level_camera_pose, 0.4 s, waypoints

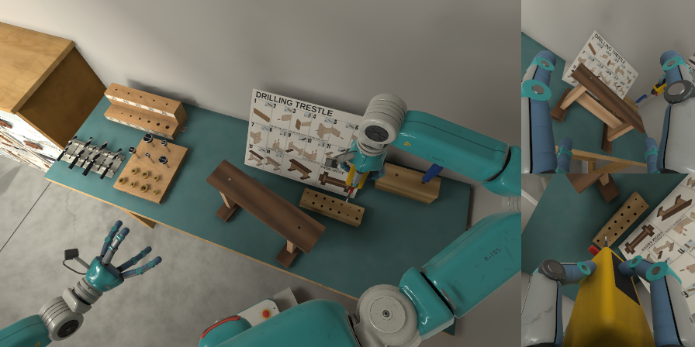R 194 676 325, 1 100 -1, 43 0 90, 34, tips 0 -25 122, 23 0 122, 0 23 122, -24 0 121. L -350 716 171, 62 8 78, 4 -100 7, 126, tips 0 73 123, 73 0 123, 0 -73 123, -73 0 123. Base. Camera 1025, -6 90 44, 100 7 0
R548669331501600499543500590034t500500500i500500500m500500500r500500500 L413679293562508578504400507126t500500500i500500500m500500500r500500500 B500500500

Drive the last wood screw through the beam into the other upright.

R521656315501600499542500591019t500540469i453500452m500452451r548500452 Lr499500500
